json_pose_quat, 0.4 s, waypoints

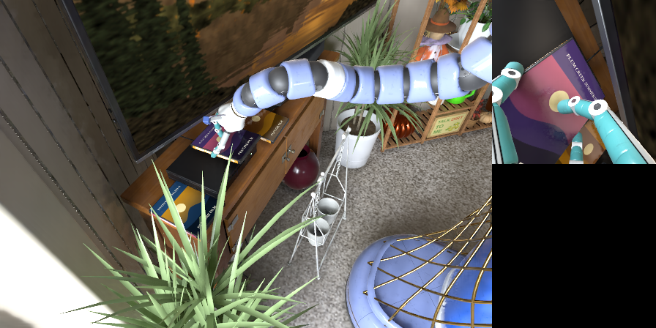R 797 182 109, 61 4 -79, 43 -86 29, 105, tips 0 -79 145, -14 -8 133, -71 48 144. Camera 249 773 811, 41 -54 -73, -84 -54 -7
{"arm": {"position": [0.797, 0.182, 0.109], "rotation": [0.068, 0.910, 0.258, 0.318], "gripper": 0.105, "thumb": [0.000, -0.079, 0.145], "index": [-0.014, -0.008, 0.133], "middle": [-0.071, 0.048, 0.144]}}

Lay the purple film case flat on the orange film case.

{"arm": {"position": [0.789, 0.037, 0.100], "rotation": [0.077, 0.904, 0.248, 0.340], "gripper": 0.090, "thumb": [0.001, -0.053, 0.150], "index": [-0.014, -0.008, 0.132], "middle": [-0.046, 0.012, 0.151]}}
